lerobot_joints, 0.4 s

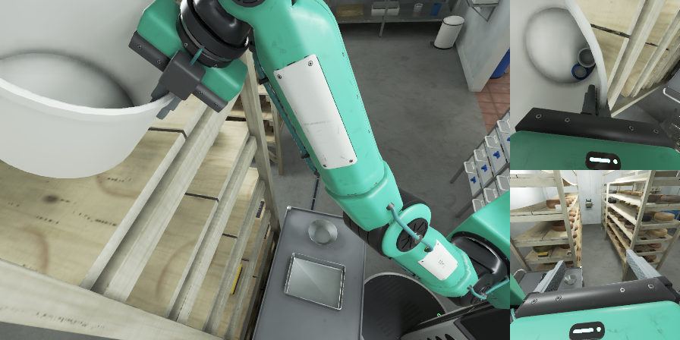R joints 40 66 52 140 -61 90 21, 269 -323 1664, 76 62 -19, 65 -75 16, 110. L joints 160 34 -91 20 -136 107 -83, 412 693 2001, 46 60 -66, -41 -52 -75, 3. Torso joints 926. Camera 96 680 2190, 60 -18 -78, -45 -88 -14
{"right_j1.pos": 39.7, "right_j2.pos": 66.5, "right_j3.pos": 52.0, "right_j4.pos": 140.2, "right_j5.pos": -61.2, "right_j6.pos": 89.7, "right_j7.pos": 21.4, "right_grip.pos": 100, "left_j1.pos": 159.9, "left_j2.pos": 34.0, "left_j3.pos": -90.7, "left_j4.pos": 19.9, "left_j5.pos": -135.9, "left_j6.pos": 107.3, "left_j7.pos": -83.4, "left_grip.pos": 2, "t1.pos": 925.6}

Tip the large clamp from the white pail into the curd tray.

{"right_j1.pos": 39.7, "right_j2.pos": 66.4, "right_j3.pos": 52.2, "right_j4.pos": 140.2, "right_j5.pos": -61.1, "right_j6.pos": 89.9, "right_j7.pos": 21.4, "right_grip.pos": 100, "left_j1.pos": 161.3, "left_j2.pos": 38.4, "left_j3.pos": -87.7, "left_j4.pos": 33.1, "left_j5.pos": -132.5, "left_j6.pos": 112.0, "left_j7.pos": -80.9, "left_grip.pos": 0, "t1.pos": 925.8}
